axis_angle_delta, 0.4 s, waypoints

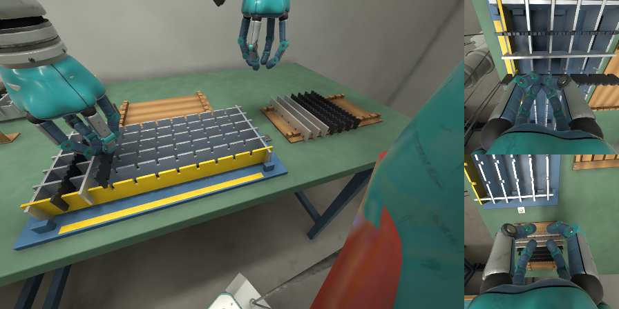R 378 -377 165, 0 -2 -100, 28 -96 1, 27, tips 0 -20 123, 20 0 123, 0 20 123, -20 0 123. L 423 -48 95, 6 -2 -100, 94 33 5, 3, tips 0 7 122, 7 0 123, 0 -9 123, -9 0 122. Base. Head -44 44. Camera 135 -57 269, 52 -50 -69, -70 -72 0

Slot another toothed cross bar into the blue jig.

right position: 0.0 0.0 0.0; gripper: 2.8; thumb: 0.0 0.0 0.0; index: 0.0 0.0 0.0; middle: 0.0 0.0 0.0; ring: 0.0 0.0 0.0
left position: -0.1 -0.1 -1.0; rotation: -0.22 -0.80 0.56 0.1; gripper: 0.0; thumb: 0.1 -1.7 -1.1; index: -2.8 0.0 -2.3; middle: 0.3 2.6 -2.0; ring: 2.3 0.0 -1.6
base: 0.0 0.0 0.0
